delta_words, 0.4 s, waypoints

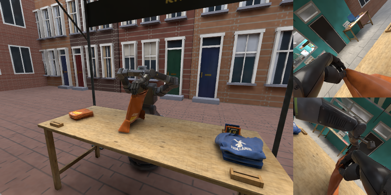R -2 202 1256, -4 91 -41, -9 -41 -91, 0, tips 16 46 121, 21 59 126, 4 56 124, -12 53 121, -28 56 109. L -99 205 1049, -22 95 -20, 72 30 63, 0, tips 17 -44 122, 22 -59 125, 4 -57 125, -12 -53 121, -27 -55 109. Base. Camera 545, 0 22 98, 100 0 0

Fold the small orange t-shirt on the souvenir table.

R right 18 up 61 near 15 tipnear 4 ccw 4t502513494i499486495m500499500r500501500l500501500 L right 16 up 60 near 15 tipnear 2 cw 1 tipleft 3t500485493i499513495m500504498r500499500l500499500 B500500500
